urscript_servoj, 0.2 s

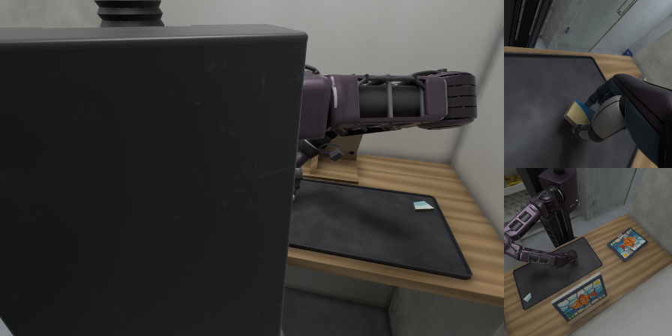R joints 88 99 -117 123 116 -54 -85, 256 -288 874, 0 2 -100, -1 100 2, 19, tips 13 16 104, 12 60 105, 6 37 53, -8 34 48, -18 35 43. Torso joints 666. Base. Camera -325 -34 1307, 83 -23 -50, -27 -96 0
servoj([1.5375, 1.7202, -2.0425, 2.1424, 2.0229, -0.9496, -1.4789])
rq_move(194)
set_thumb([0.013, 0.016, 0.104])
set_index([0.012, 0.060, 0.105])
set_middle([0.006, 0.037, 0.053])
set_ring([-0.008, 0.034, 0.048])
set_little([-0.018, 0.035, 0.043])
set_torso([0.666])
set_base([0.000, 0.000, 0.0000])

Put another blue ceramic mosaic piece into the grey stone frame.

servoj([1.5269, 1.5743, -2.0036, 2.2385, 1.8793, -0.7658, -1.0738])
rq_move(242)
set_thumb([0.014, 0.028, 0.102])
set_index([0.014, 0.049, 0.103])
set_little([-0.018, 0.034, 0.043])
set_base([0.000, 0.000, 0.0002])
